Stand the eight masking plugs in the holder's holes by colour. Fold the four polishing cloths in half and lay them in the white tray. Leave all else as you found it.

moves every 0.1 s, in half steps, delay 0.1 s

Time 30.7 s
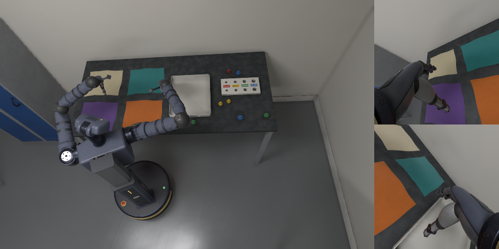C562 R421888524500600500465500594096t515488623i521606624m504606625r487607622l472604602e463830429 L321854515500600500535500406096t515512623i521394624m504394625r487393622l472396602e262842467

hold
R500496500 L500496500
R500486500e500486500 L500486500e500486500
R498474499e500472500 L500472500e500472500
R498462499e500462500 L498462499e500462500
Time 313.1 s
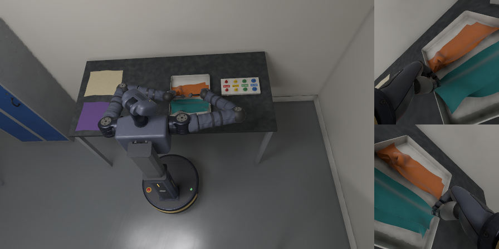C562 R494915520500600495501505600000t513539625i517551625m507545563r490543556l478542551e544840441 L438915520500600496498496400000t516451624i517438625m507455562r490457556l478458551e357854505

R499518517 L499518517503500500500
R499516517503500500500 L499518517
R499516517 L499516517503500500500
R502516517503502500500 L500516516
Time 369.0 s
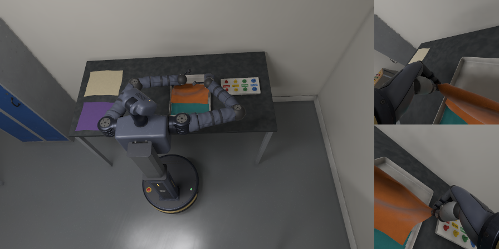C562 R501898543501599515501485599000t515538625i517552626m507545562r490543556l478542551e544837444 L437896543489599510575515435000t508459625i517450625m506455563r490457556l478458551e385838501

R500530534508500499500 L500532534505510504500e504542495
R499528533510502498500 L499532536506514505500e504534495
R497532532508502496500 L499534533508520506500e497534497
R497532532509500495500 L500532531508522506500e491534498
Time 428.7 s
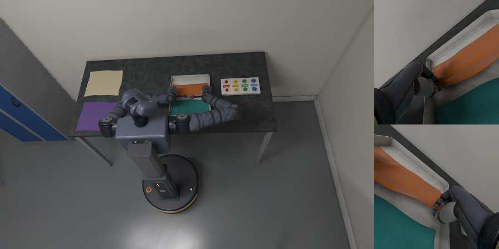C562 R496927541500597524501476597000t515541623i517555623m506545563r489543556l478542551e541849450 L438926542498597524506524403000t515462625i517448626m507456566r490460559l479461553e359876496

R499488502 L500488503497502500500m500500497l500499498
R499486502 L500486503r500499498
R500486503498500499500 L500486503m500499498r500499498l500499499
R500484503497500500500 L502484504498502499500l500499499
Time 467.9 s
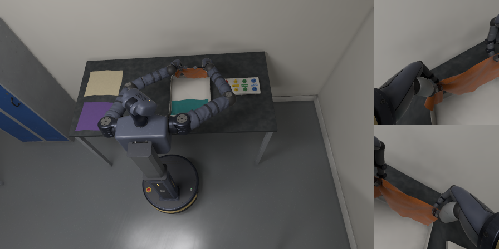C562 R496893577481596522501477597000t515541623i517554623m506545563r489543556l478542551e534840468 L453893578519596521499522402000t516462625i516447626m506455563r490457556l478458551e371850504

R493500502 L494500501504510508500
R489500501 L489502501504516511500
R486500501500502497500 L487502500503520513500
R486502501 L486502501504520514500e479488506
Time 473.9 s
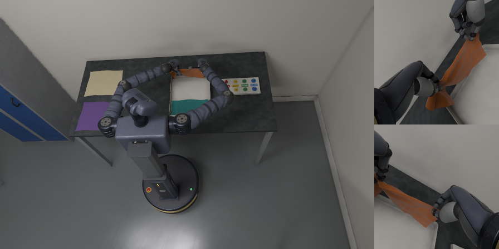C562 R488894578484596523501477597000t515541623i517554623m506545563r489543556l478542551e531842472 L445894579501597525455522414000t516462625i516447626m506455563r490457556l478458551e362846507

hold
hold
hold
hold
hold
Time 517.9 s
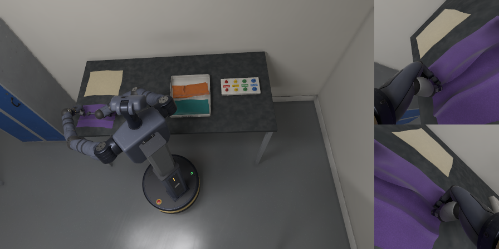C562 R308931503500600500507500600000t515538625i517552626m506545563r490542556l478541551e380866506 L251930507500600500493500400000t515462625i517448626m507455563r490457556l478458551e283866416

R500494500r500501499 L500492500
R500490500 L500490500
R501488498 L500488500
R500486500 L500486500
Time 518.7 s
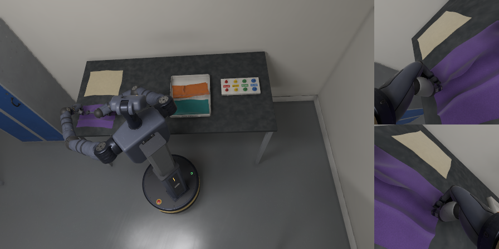C562 R308926503500600500507499600000t514538625i517552626m506545563r490543556l478542551e380864508 L251926507500600500493500400000t515462625i517448626m507455563r490457556l478458551e282864414

R500478500 L500478500
R502476501e498484509 L500476500e491484495
R502474501e500482510 L500474500e491482492
R500472500e499484507 L500470500
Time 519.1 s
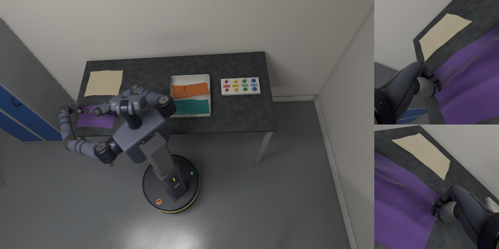C562 R308921503500600501507499600000t514539625i517552626m506545563r490543556l478542551e380861509 L251921507500600500493500400000t515462625i517448626m507455563r490457556l478458551e280861412

R500470500 L501468498
R500472500 L501472498
R501480498 L500480500
R501488498 L500488500
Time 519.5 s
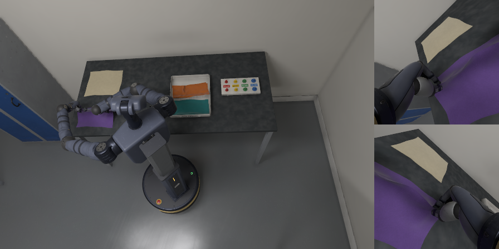C562 R308915503500600501507499600000t514539625i517552626m506545563r490543556l478542551e379859510 L251915507500600500494500400000t515462625i517448626m507455563r490457556l478458551e279858411

hold
hold
R500500500
hold
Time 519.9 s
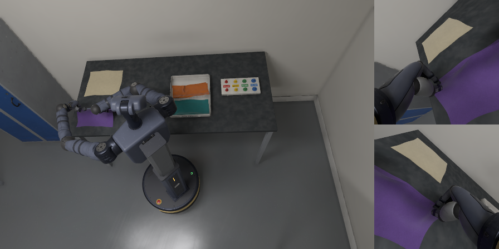C562 R308914503500600500507500600000t514539625i517552626m506545563r490543556l478542551e379859510 L251914507500600500494500400000t515462625i517448626m507455563r490457556l478458551e278858411

hold
hold
hold
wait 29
R500490500 L502490501
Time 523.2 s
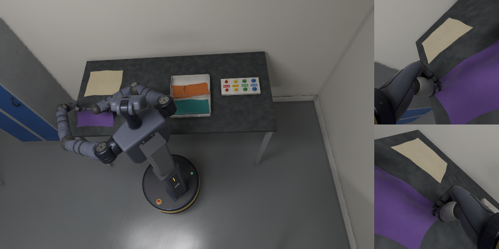C562 R308914503500600500507500600000t513539625i517552626m506545563r490543556l478542551e379859510 L251914507500600500493500400000t515462625i517448626m507455563r490457556l478458551e278858411

R500480500 L502480501
R500468500 L500470500
R500462500e498468509 L500466500
R500458500e498456512 L500462500
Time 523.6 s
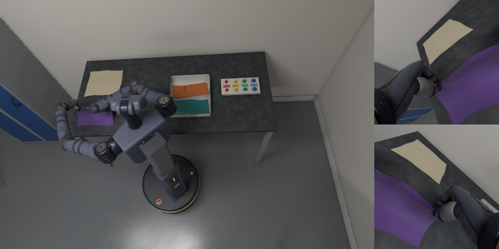C562 R308909503500600500507500600000t513539625i517552626m506545563r490543556l478542551e379855511 L251909507500600500494500400000t515462625i517448626m507455563r490457556l478458551e278856411

R500456500e498462509 L500460500
R501456498e498470506 L501460498
R500456500e498464506 L501458498
R500452503e501456508 L500456500
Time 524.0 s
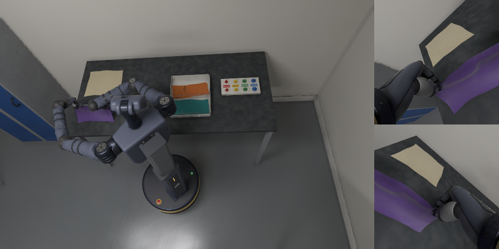C562 R308900503500600500507500600000t513539625i517552626m506545563r490543556l478542551e378847513 L251900507500600500493500400000t515462625i517448626m507455563r490457556l478458551e276852410

R502450504e499454507 L500456503
R502458507498498499500e505458509 L501456506
R505468512498496499500e507460511 L504458508
R515480520500494500500e521460522 L511470509500496500500
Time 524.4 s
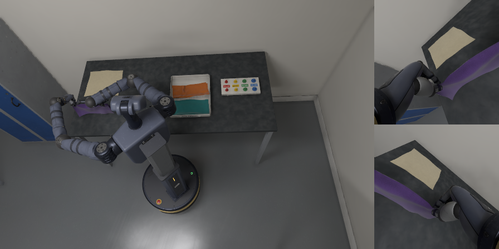C562 R308889505500600500505500600000t513539625i517552626m506545563r490543556l478542551e379837515 L251890508500600500493500400000t515462625i517448626m507455563r490457556l478458551e276847411

R525490529500490500500e531462531 L521486509500490500500e497494500
R538494536500488500500e545474540 L535492514500486500500e498494490
R547496541500488500500e554488545 L550494518500486500500
R554496545500488500500e563492547 L560496521500486500500
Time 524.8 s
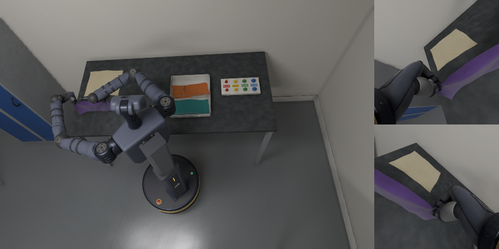C562 R314888511500600500498500600000t513539625i517552626m506545563r490543556l478542551e388831523 L257888510500600500501500400000t515462625i517448626m507455563r490457556l478458551e275846410

R556496546500488500500e565490543 L565496522500486500500
R553496546498488499500 L563496521500486500500
R548496542498488499500 L557496519500486500500
R545496540500488500500 L553496518500488500500
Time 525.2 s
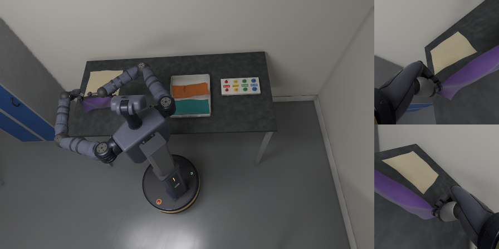C562 R326887521500600500489500599000t513539625i517552626m506545563r490543556l478542551e403830532 L271887515500600500512500401000t515462625i517448626m507455563r490457556l478458551e276845412

R542496540500488500500 L550494518500488500500
R542496540500488500500 L551494516500486500500
R542496540500488500500e566490521 L551496516500486500500
R542496540500488500500 L551496516500488500500
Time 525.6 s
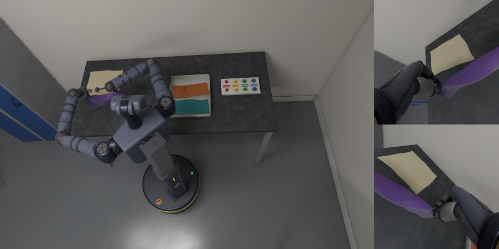C562 R335886530500600500480500598000t513539625i517552626m506545563r490543556l478542551e416829537 L282886519500600500522500402000t515462625i517448626m507455563r490457556l478458551e277844416

R541494539500488500500e565504515 L550494515500488500500
R541494539500488500500e565510512 L551494516500486500500
R542496540500488500500 L550496518500486500500
R542496540500488500500 L550496518500488500500
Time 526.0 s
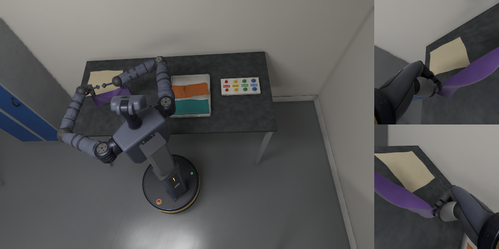C562 R344885539500600500470500596000t513539625i517552626m506545563r490543556l478542551e431830540 L293885523500600500532500405000t515462625i517448626m507455563r490457556l478458551e280844422

R542496540500488500500 L551494516500488500500
R541494539500486500500 L551494516500488500500e519490534
R541494539500486500500 L550496515500488500500e520488535
R541496539500488500500 L550496515500488500500
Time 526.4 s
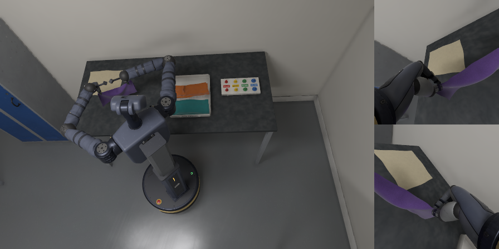C562 R353884547500600500461500592000t513539625i517552626m506545563r490543556l478542551e444830540 L304884527500600500540500409000t515462625i517448626m507455563r490457556l478458551e284842430

R541496539500488500500 L551496516499488502500
R541494542500488500500 L550494518499486502500
R541494542500486500500 L550494518500486500500
R542496540500486500500 L551496516500488500500
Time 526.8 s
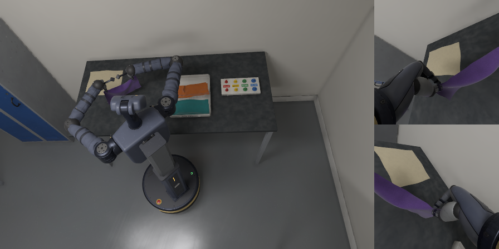C562 R362883556500600500452500588000t513539624i517552626m506545563r490543556l478542551e457831538 L315883530500600500550500413000t515462625i517448626m507455563r490457556l478458551e290842438

R541496539502488501500 L550496515500488500500
R541496539500488500500e546496486 L548496517500488500500
R539494540500486500500 L550494518500488500500
R539494540500486500500 L551496516500488500500e537490533
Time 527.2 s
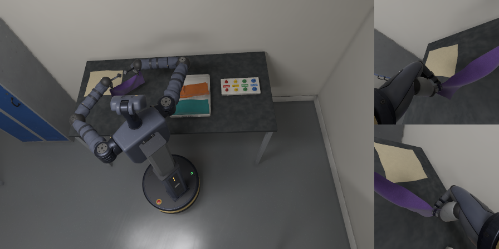C562 R371882565500600500444500583000t512539624i517552626m506545563r490543556l478542551e467831535 L326882534500600500557500418000t515462625i517448626m507455563r490457556l478458551e298841446

R541496539500488500500 L548496517500488500500e537488531
R531496531499490502500 L538496513500492500500e532486527
R521496522499492502500 L526496509500494500500e523484519
R510498510 L512498502
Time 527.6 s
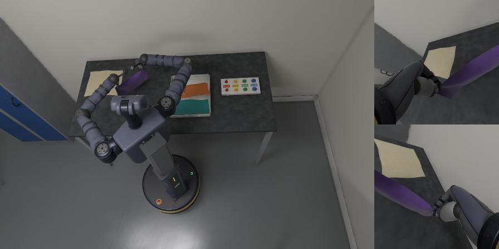C562 R379882573500600499437500577000t512539624i517551626m506545563r490543556l478542551e473832533 L335881538500600500563500423000t515462625i517448626m507455563r490457556l478458551e305838452

hold
L498498499
L500500500
hold
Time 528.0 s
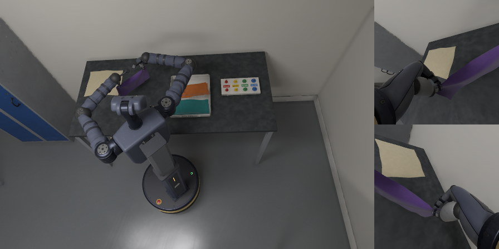C562 R379881574500600500436500577000t512539624i517551626m506545563r490543556l478542551e473832533 L336881538500600500564500423000t515462625i517448626m507455563r490457556l478458551e305838452

hold
hold
hold
hold
hold
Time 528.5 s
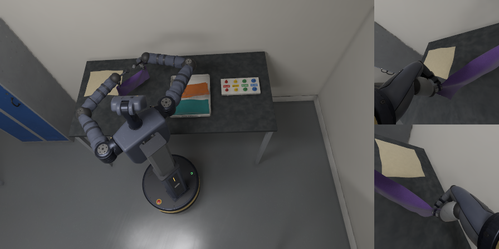C562 R379882574500600500436500577000t512539624i517551626m506545563r490543556l478542551e473832533 L336881538500600500564500423000t515462625i517448626m507455563r490457556l478458551e305838452

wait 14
B500500498
B500500490
B500500478
R504498501 B500500465
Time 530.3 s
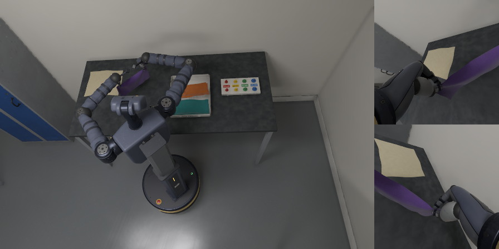C562 R382881574500600500437500578000t512539624i517551626m506545563r490543556l478542551e477832531 L338881539500600500562500422000t515462625i517448626m507455563r490457556l478458551e307838455

B500500454
R506500499 L507500501 B500500444
B500500436
B500500430
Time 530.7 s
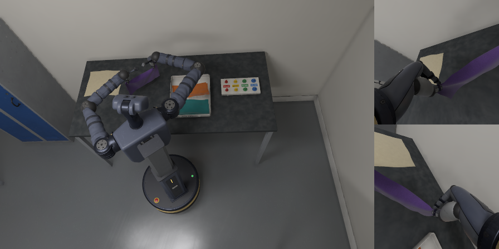C562 R408881576500600500450500586000t512539624i517552626m506545563r490543556l478542551e496832517 L359881548500600500550500413000t515462625i517448626m507455563r490457556l478458551e316838471

R501498498 L500498500 B500500426
B500500424
B500500424
R501500498 B500500425
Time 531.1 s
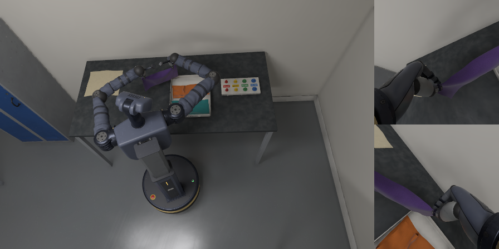C562 R446881572500600500470500596000t513539625i517552626m506545563r490543556l478542551e519832494 L392881555500600500529500404000t515462625i517448626m507455563r490457556l478458551e333838490

R500500500501502498500 B500500429
B500500435
B500500444
B500500453
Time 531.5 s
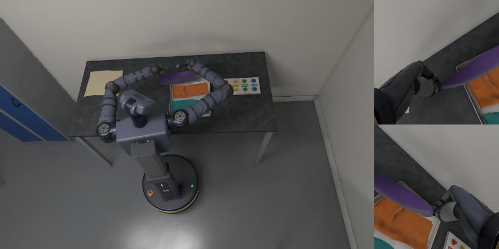C562 R479882560500600500492500600000t513539625i517552626m506545563r490543556l478542551e534832470 L423881555500600500509500400000t515462625i517448626m507455563r490457556l478458551e351838503

R496498499 L496500499 B500500463
R494498501500498500500 B500500475
B500500488
R496500502 L494500501
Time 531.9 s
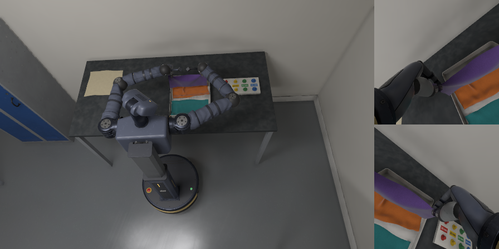C562 R494881552500600500501500600000t513539625i517552626m506545563r490543556l478542551e538832460 L438881552500600500499500400000t515462625i517448626m507455563r490457556l478458551e359838507

hold
hold
hold
hold
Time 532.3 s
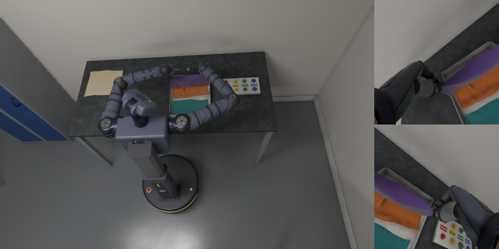C562 R493881552500600500501500600000t513539625i517552626m506545563r490543556l478542551e538832460 L437881553500600500499500400000t515462625i517448626m507455563r490457556l478458551e358838508

hold
hold
hold
hold
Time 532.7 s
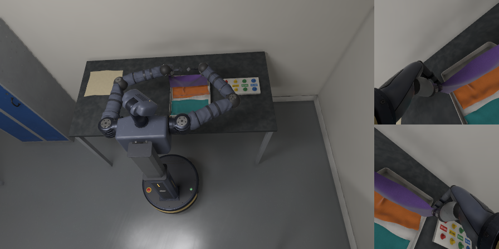C562 R493881552500600500501500600000t513539625i517552626m506545563r490543556l478542551e538832460 L437881553500600500499500400000t515462625i517448626m507455563r490457556l478458551e358838507

hold
hold
hold
hold
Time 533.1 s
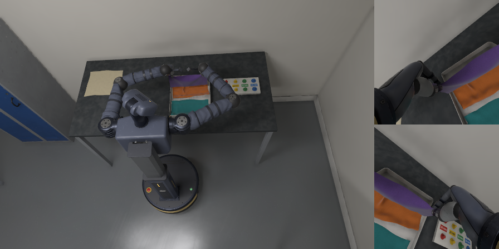C562 R494881552500600500501500600000t513539625i517552626m506545563r490543556l478542551e538832460 L437881553500600500499500400000t515462625i517448626m507455563r490457556l478458551e358838507

hold
hold
hold
hold
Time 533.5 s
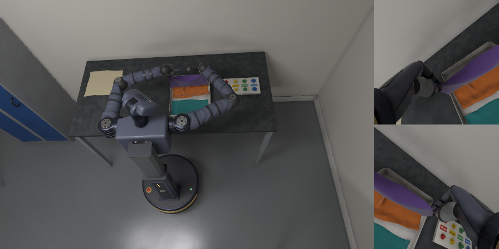C562 R494881552500600500501500600000t513539625i517552626m506545563r490543556l478542551e538832460 L437881553500600500499500400000t515462625i517448626m507455563r490457556l478458551e358838507

hold
hold
hold
hold
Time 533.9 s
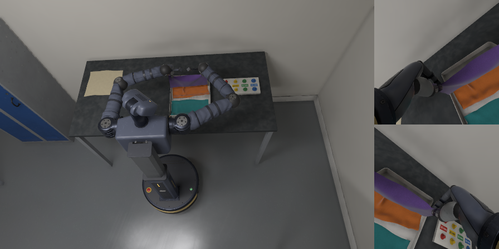C562 R494881552500600500501500600000t513539625i517552626m506545563r490543556l478542551e538832460 L437881553500600500499500400000t515462625i517448626m507455563r490457556l478458551e358838507

hold
hold
hold
hold
hold
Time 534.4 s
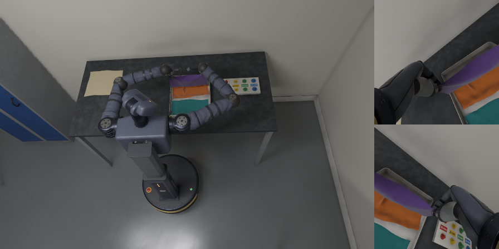C562 R494881552500600500501500600000t513539625i517552626m506545563r490543556l478542551e538832460 L437881553500600500499500400000t515462625i517448626m507455563r490457556l478458551e358838507

hold
hold
hold
hold
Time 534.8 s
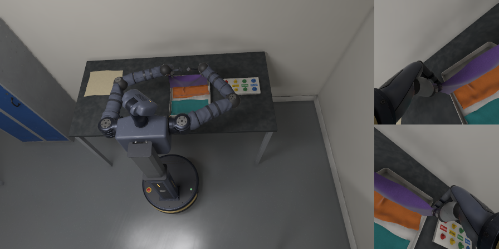C562 R494881552500600500501500600000t513539625i517552626m506545563r490543556l478542551e538832460 L437881553500600500499500400000t515462625i517448626m507455563r490457556l478458551e358838507

hold
hold
hold
hold
